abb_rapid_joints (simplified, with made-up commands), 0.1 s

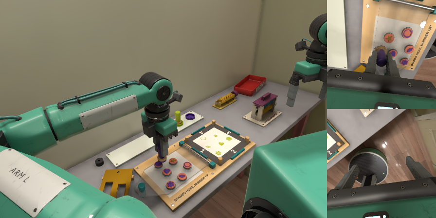R joints 106 61 -88 122 -75 99 -117, 464 -273 178, 0 0 -100, 0 -100 0, 110. L joints 94 49 -91 120 93 -91 5, 490 199 84, 0 0 -100, -91 -42 0, 21. Torso joints 508. Camera 2 282 518, 84 -17 -51, -24 -97 -7
T_ROB_R: MoveAbsJ [105.7,60.6,-88.5,121.9,-75.3,98.7,-117.5], v10, fine, tool0;
T_ROB_R: g_MoveTo 110.0;
T_ROB_L: MoveAbsJ [94.1,49.4,-90.6,120.0,93.3,-90.8,5.2], v10, fine, tool0;
T_ROB_L: g_MoveTo 20.7;
Set_torso [507.6];

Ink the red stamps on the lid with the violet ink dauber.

T_ROB_R: MoveAbsJ [105.8,60.5,-88.4,121.9,-75.3,98.7,-117.3], v10, fine, tool0;
T_ROB_L: MoveAbsJ [93.2,44.9,-90.6,119.6,92.5,-90.4,9.2], v300, fine, tool0;
T_ROB_L: g_MoveTo 17.8;
